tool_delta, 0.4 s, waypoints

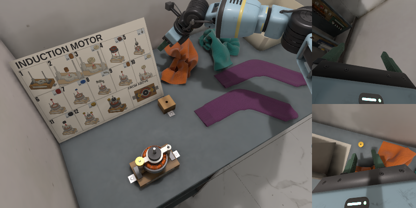R 34 582 665, -46 85 27, 54 2 84, 43. L 197 856 -293, -60 76 25, -33 6 -94, 110. Base. Camera 1507, 0 84 54, 100 0 0

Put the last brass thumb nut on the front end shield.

R507489573513509480500 L500500500 B500500500
